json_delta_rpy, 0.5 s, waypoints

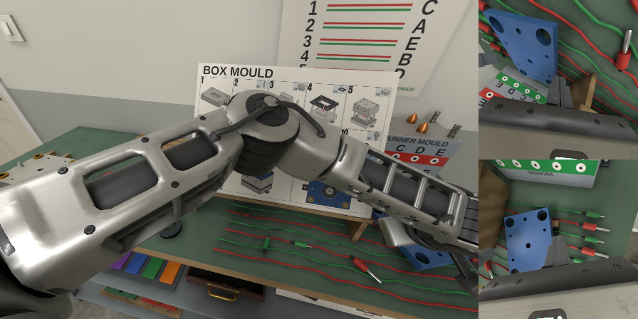R 584 -301 66, 36 39 -85, 61 -79 -10, 0. L 492 -167 66, 59 -1 -81, -37 88 -28, 0. Base. Head 24 36. Camera 119 36 444, 73 33 -59, 41 -91 0

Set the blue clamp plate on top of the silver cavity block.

{"right": {"position": {"x": -0.3, "y": 0.4, "z": -32.4}, "rotation": {"roll": 0.0, "pitch": 0.1, "yaw": 0.0}}, "left": {"position": {"x": 2.7, "y": 1.3, "z": -34.1}, "rotation": {"roll": -0.2, "pitch": -0.5, "yaw": 0.1}, "grip": 0.05}}
